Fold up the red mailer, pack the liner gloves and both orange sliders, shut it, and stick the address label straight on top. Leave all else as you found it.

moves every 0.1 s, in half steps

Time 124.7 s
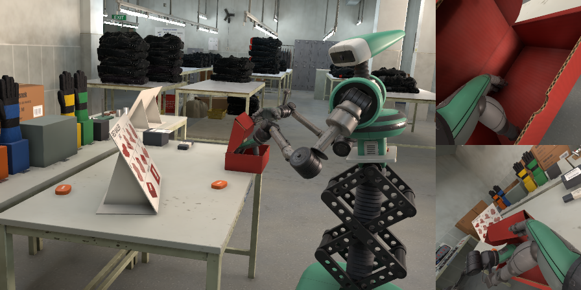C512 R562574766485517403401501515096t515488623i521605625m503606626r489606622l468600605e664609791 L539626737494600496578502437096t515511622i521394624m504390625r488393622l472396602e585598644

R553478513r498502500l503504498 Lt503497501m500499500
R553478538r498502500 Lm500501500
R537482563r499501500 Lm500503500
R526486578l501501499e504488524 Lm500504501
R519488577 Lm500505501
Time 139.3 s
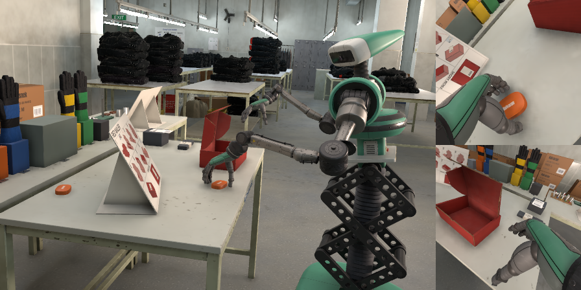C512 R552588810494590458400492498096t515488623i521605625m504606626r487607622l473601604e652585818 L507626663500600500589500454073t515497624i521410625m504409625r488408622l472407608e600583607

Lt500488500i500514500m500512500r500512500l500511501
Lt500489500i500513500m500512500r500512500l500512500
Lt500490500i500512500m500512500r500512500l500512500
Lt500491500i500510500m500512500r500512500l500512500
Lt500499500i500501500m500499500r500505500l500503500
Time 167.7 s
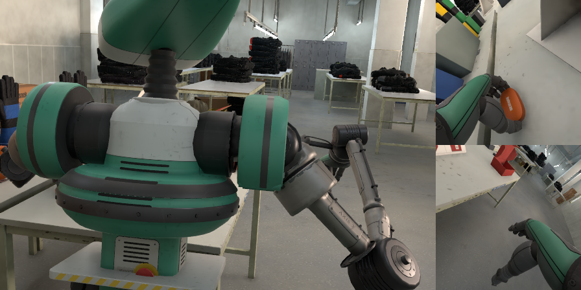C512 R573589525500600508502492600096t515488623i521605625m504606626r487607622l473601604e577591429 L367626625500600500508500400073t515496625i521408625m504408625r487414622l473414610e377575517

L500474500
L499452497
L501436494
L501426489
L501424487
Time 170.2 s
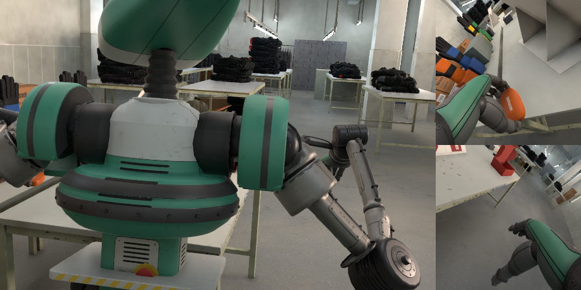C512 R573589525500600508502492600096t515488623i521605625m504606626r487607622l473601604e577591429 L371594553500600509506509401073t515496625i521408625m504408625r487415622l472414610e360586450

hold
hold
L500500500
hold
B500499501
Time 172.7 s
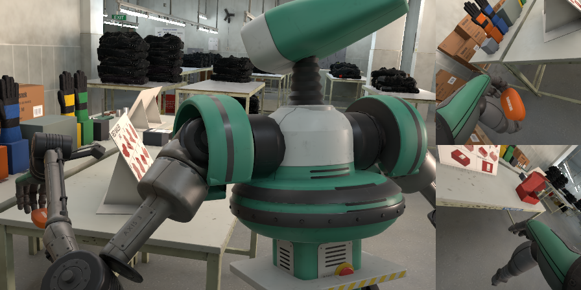C512 R588589575496600507444492582096t515488623i521605625m504606626r487607622l473601604e647591499 L408594481495600507562509422073t515496625i521408625m504408625r487415622l472414610e458586391

B498437566
B498438566
B499439565
B499439564
B499441562
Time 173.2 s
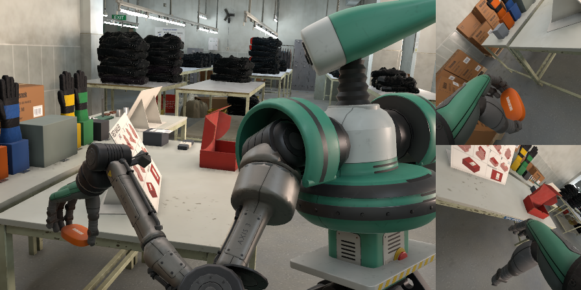C512 R586589594494600506427492568096t515488623i521605625m504606626r487607622l473601604e661591537 L431594463493600506577509437073t515496625i521408625m504408625r487415622l472414610e504586386

B499443561
B499445558
B498447556
B498450553
B498453550
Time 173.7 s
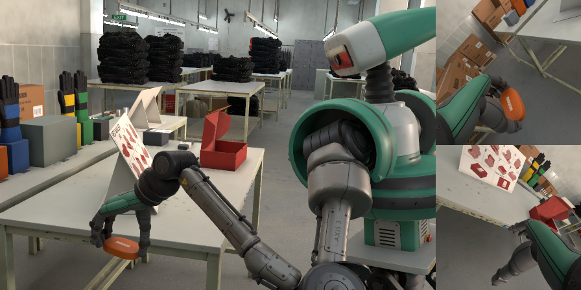C512 R579589614493600504413492549096t515488623i521605625m504606626r487607622l473601604e665591572 L459594450492600504590509457073t515496625i521408625m504408625r487415622l472414610e545586391

B498457546
B498461542
L498500499 B499464538
B499468534
B498472529
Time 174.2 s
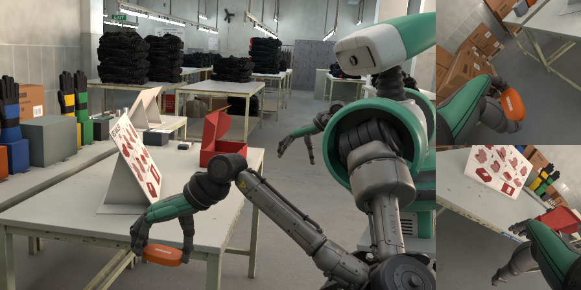C512 R572589626492600503407492535096t515488623i521605625m504606626r487607622l473601604e664591597 L479594445492600503595509472073t515496625i521408625m504408625r487415622l472414610e572586400

B498476525
B499481520
B499486515
B499491510
B500495505
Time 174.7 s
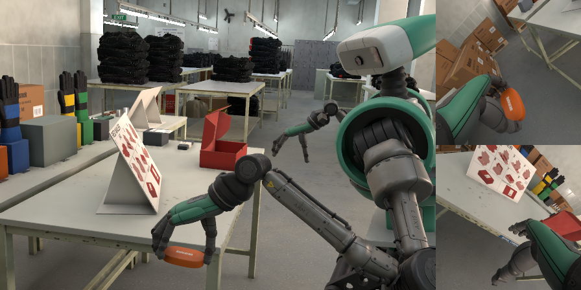C512 R569589631492600502405492529096t515488623i521605625m504606626r487607622l473601604e662591608 L488594444491600502597509478073t515496625i521408625m504408625r487415622l472414610e584586405

B500497502
B501495501
B501491503
B502485504
B503480505
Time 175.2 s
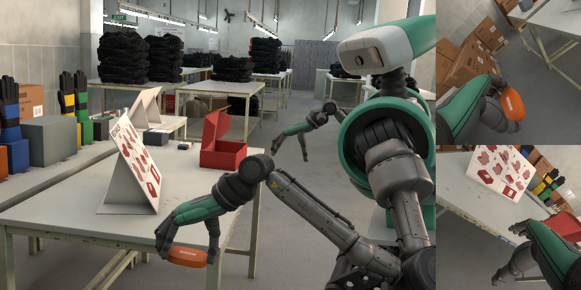C512 R568589633492600503404492528096t515488623i521605625m504606626r487607622l473601604e662591612 L489595446492600502597509479073t515496625i521408625m504408625r487415622l472414610e586586409

B504475507
B504471508
B504466509
B505462510
B506458512
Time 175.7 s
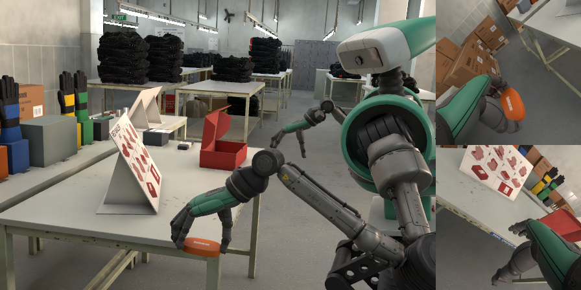C512 R569589646492600502404492525096t515488623i521605625m504606626r487607622l473601604e664591629 L495595456492600502598509482073t515496625i521408625m504408625r487415622l472414610e594586424

B507454513
Lt502482500i498514500 B508451514
B508447515
B508444516
B508441516
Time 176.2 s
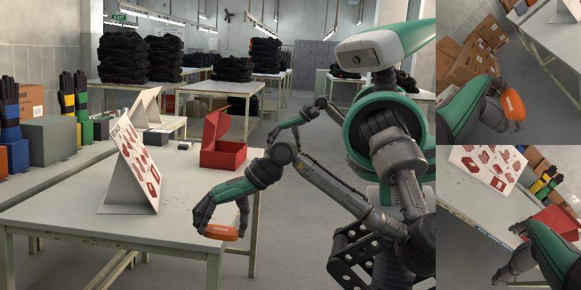C512 R569589671492600502402492520096t515488623i521605625m504606626r487607622l473601604e665591658 L506594478491600501599509487073t516497625i520408625m504408626r487415622l472414610e606586449

B509438517
B510435518
B510434519
B510432519
B511431519
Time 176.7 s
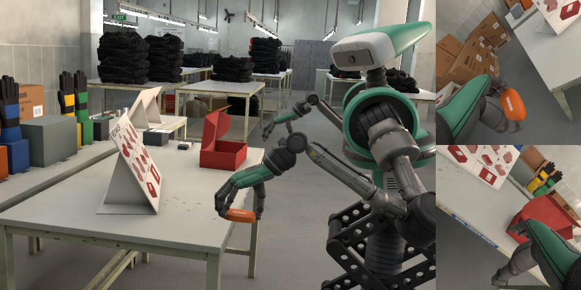C512 R567589702492600501401492513096t515488623i521605625m504606626r487607622l473601604e664591695 L518594504491600501599509494073t516497625i520408625m504408626r487415622l472414610e619586482

B511430519
Lt500481499i500513500 B511429520
B511428520
B511429520
B510429520
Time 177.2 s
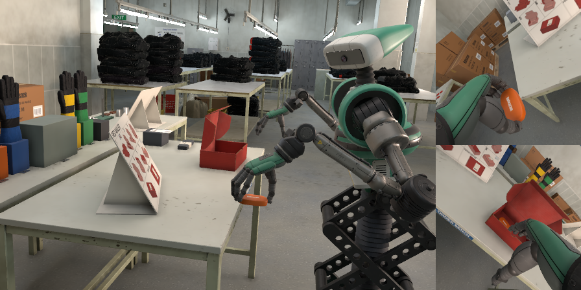C512 R563589735492600501401492506096t515488623i521605625m504606626r487607622l473601604e659591735 L528594534491600500600509501073t515497624i521409625m504408626r487415622l472414610e631586520

B510430520
B511431519
B511432518
B510433518
B509436518
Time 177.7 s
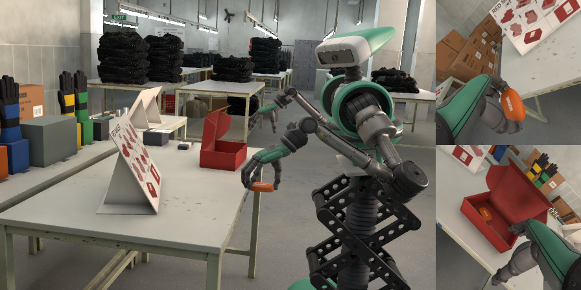C512 R557589766492600500400492499096t515488623i521605625m504606626r487607622l473601604e653591773 L536594564491600499599509509073t515497624i521409625m504408626r487415622l472414610e639586556

B509438518
B509441517
B508444516
B508447514
B507450513
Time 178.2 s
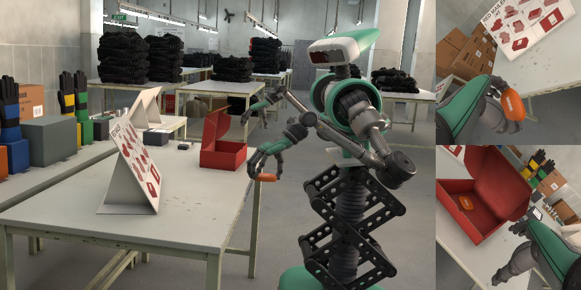C512 R549589793492600499401492492096t515488623i521605625m504606626r487607622l473601604e645591805 L541594589491600499599509515073t515497624i521409625m504408626r487415622l472414610e645586588

B507454513
B506458512
B506462511
B505466509
Lt499482499 B504471508
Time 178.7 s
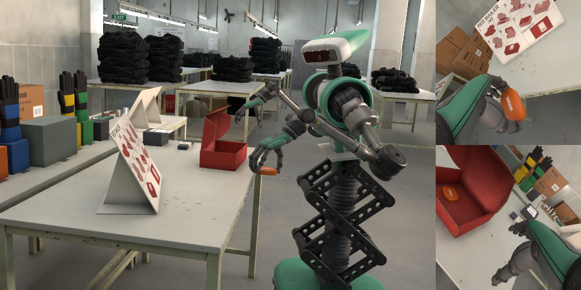C512 R543589811492600499401492488096t515488623i521605625m504606626r487607622l473601604e638591827 L544594607491600498598509519073t515497624i521409625m504408626r487415622l472414610e647586610

B503475507
B503480506
B502485504
Lt502481500m500505500 B501490502
hold
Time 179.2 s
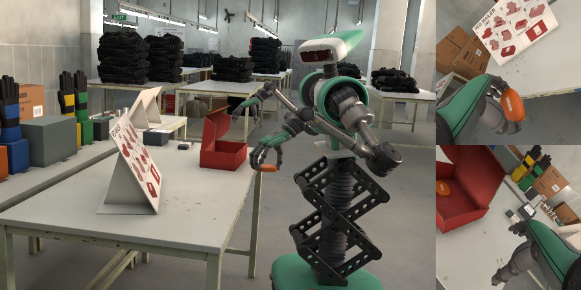C512 R540589819492600499401492486096t515488623i521605625m504606626r487607622l473601604e635591837 L545594615492600498597509521073t514497624i521409625m504408626r487415622l472414610e648586620

hold
hold
hold
hold
L498498508500502500500
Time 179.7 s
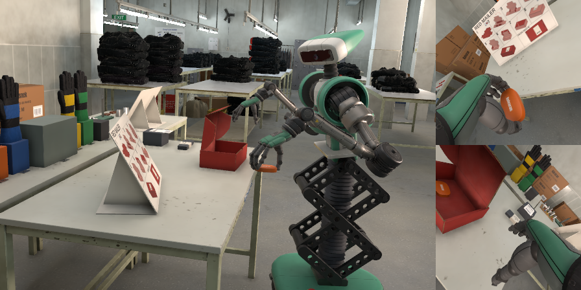C512 R541589819492600499401492486096t515488623i521605625m504606626r487607622l473601604e635591837 L545594615491600498597509521073t514497624i521409625m504408626r487415622l472414610e648586621

L489498543500510500500
L478496582499518502500
L469496600499522502500
L467496601501522503500
L463496600501522503500
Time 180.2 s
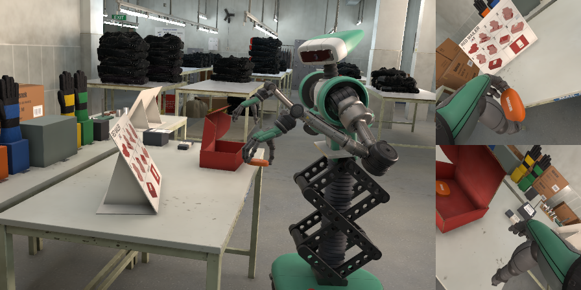C512 R541589819492600499401492486096t515488623i521605625m504606626r487607622l473601604e635591837 L539594635490600499599510506073t514497624i521409625m504408626r487415622l472414610e642583616

L458496600501522503500
L458496600501522503500e432450457
L462496601501522503500
L473496598501522503500
L481494590504520502500
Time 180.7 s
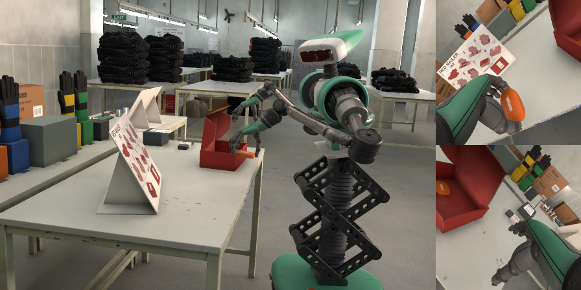C512 R540589819492600499401492486096t515488623i521605625m504606626r487607622l473601604e635591837 L530593662489599501598511485073t514497624i521409625m504408626r487415622l472414610e623570606

L485496586504516502500e431480497
L488500587502512501500e427536524
L491504595502510501500e424572544
L498506605501510503500t503481500
L506506611501510503500
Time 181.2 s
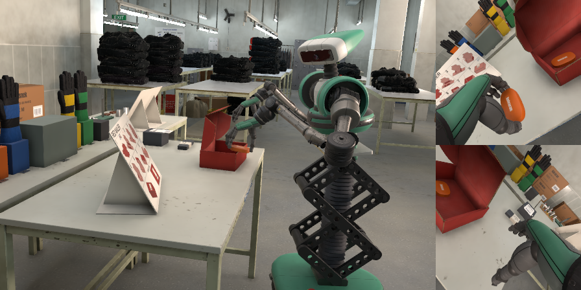C512 R541589819492600499401492486096t515488623i521605625m504606626r487607622l473601604e635591837 L527594683489599503596512475073t514497624i521409625m504408626r487415622l472414610e604578613

L515502615500510500500
L523504612500510500500
L532504607502508501500
L536502603502508501500t500481499
L534502604502510501500
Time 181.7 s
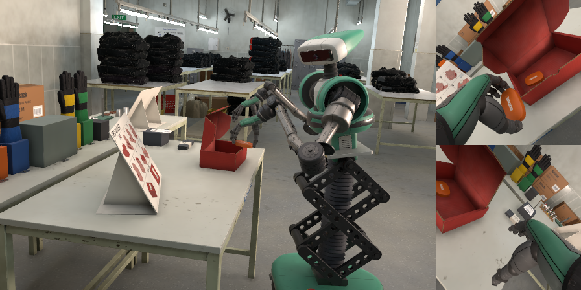C512 R541589819492600499401492486096t515488623i521605625m504606626r487607622l473601604e635591837 L534595716488599505593513466073t516497624i521409625m504409626r487415622l472414610e587591634

L527504603500510500500
L523504603500508500500
L518504605501508503500
L517504607501510503500
L518504605500510500500e467498586
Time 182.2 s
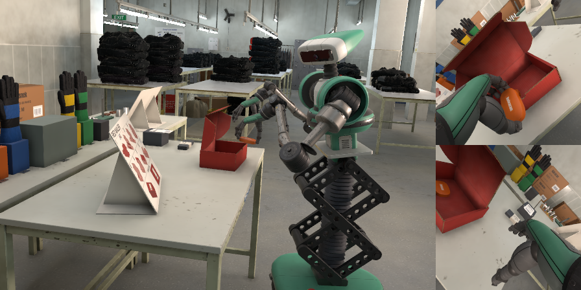C512 R541589819492600499401492486096t515488623i521605625m504606626r487607622l473601604e635591837 L540596744488599506590514459073t515497624i521409625m504408626r487415622l472414610e576595658

L516504600500508500500e474494580
L506506588500508500500e482492573
L474508567500506496500e486488555
L442512546497502492500e483482541
L418514530496500489500e480476535
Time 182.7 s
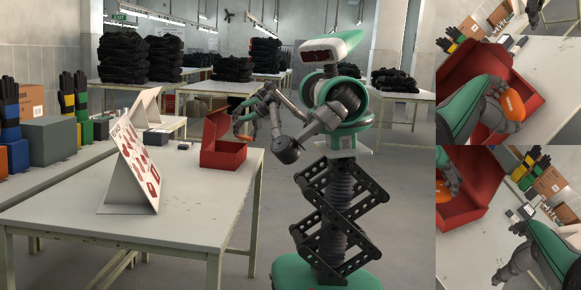C512 R541589819492600499401492486096t515488623i521605625m504606626r487607622l473601604e635591837 L536599765491600504588510453073t515497624i521409625m504408626r487415622l472414610e570592676

L415522522496500489500t499482499m501505499e480478528
L429540516498500490500
L445562510499500493500
L459578508498500495500
L470582504t502481500
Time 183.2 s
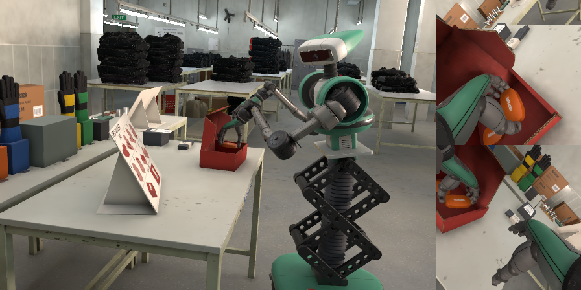C512 R540589819492600499401492486096t515488623i521605625m504606626r487607622l473601604e635591837 L521609770499600500588501453073t514497624i521409625m505408625r487415622l472414610e569590682

L482566501501500498500
L493548497
L499538497
L501532498
L501518498
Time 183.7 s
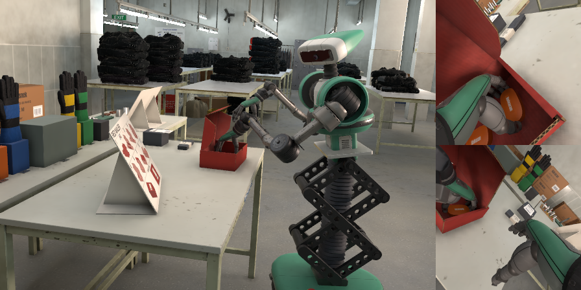C512 R541589819492600499401492486096t515488623i521605625m504606626r487607622l473601604e635591837 L518625770500600500588500453073t514497624i521409625m505408625r487415622l472414610e572593681

hold
hold
R459506518499506497500t500503501i500497501m500497500r501496500l499498501 L499504497498498499500t501487500i499509500m500503500
R415514536500514496500t500504501i500495501m500495500r501494500 Lt500496500i500503500m500501500l500499500
R396518545500518496500t500504501i500495501 Lt500501500i500499500m500499500r500499500
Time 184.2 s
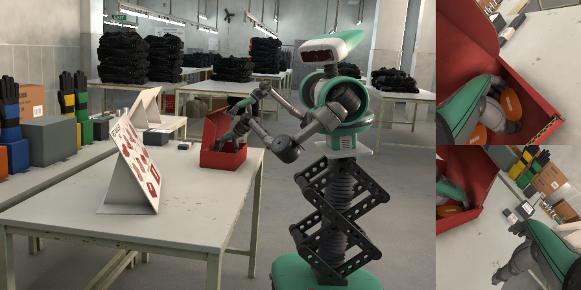C512 R535590821493600499401493489096t515489623i521603625m504605626r487605622l473599605e629588841 L518625770500600500588500453074t515497624i521408625m504408625r487415622l472414610e572593681

R396518545499518497500t500505501i500498500m500496500r500496500 L498498499t500501500i500499500m500499500r500498500l500498500
R398514545501518498500m500497500 L501472498t500501500i500498500m500498500r500497500l500498499
R399514546501518498500t500502500 L501442498t500502500i500498500m500497500r500497500l500498499e482482501
R399514546501518498500e417480495 L511424496501500503500t500506500i500494500m500494500r500491500l499492497e481480498
R398516544501518498500e409494478 L520422494501500503500t500511500i500490500m500489500r500485500l499486495e486484496
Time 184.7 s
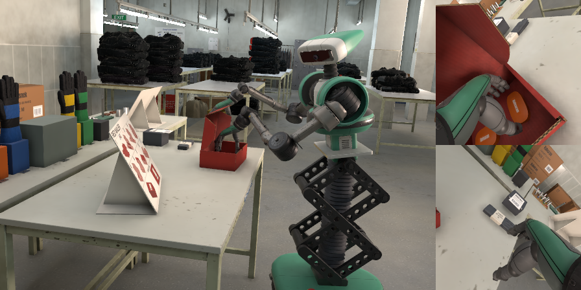C512 R505596835498600500400498507087t515495624i521595627m504599625r488600622l473597606e608578846 L519615770499600500589501453082t514501624i521405625m504404625r487410622l473413610e569590681

R397516536501516498500t500502501i500507498 L525420494503500503500t501511499i500490499m500489500r500483500l500487495
R398518526501514498500t500509502i500504499m500497500 L530424492503500503500i500494499l499487494
R401522496t499500500i500503498m500499500 L556446484504500506500
R402526464t500498499i500502499 L582470476504500511500
R404526449m500501500 L594482473506500511500
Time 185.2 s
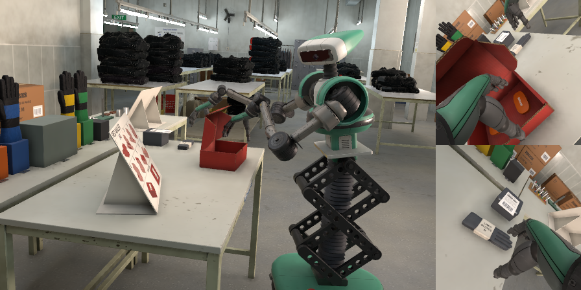C512 R479602837501600499401501516084t515497625i521596627m504598625r488600622l473597606e583577834 L531599766493600504588508454096t515512623i521395624m504394625r487393622l472396603e569591678

R411522450 L588484468506500511500
R443514467 L548490443504498506500e515514443
L506494415501496503500
Rt500506501i500506499m500499500 L484496400498494499500
Rt500512502i500502500m500497500 L481496397498494499500
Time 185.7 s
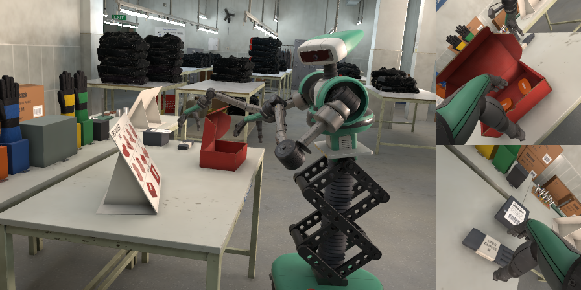C512 R467605830500600500401500516086t515496624i520596627m504598625r488600622l473597606e573575826 L540596749487599507589515457096t515512623i521394624m504394625r487393622l472396602e575595661

Rt500516502i500499500m500496500 L481496397500494500500
Rt500495499i500500499m500501500 L481496399500494500500
Ri501504498 L481494399500494500500e537480409
L478494400500494500500
L473496402499494502500
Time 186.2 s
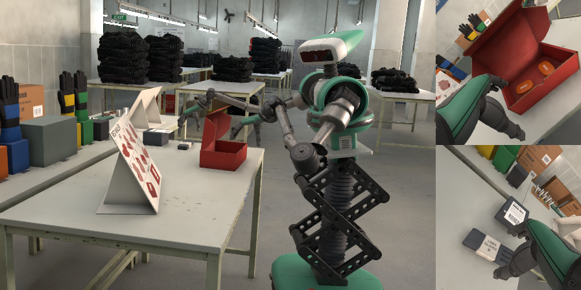C512 R467605830500600500401500516085t515496625i521596627m504598625r488600622l473597606e573575826 L535595722486599506591515462096t515512623i521394624m504394625r487393622l472396602e585591637

L467496404499494502500
Ri500505498 L468496402500492500500
L473496397500492500500
L480494396500494500500
L487494395499494502500
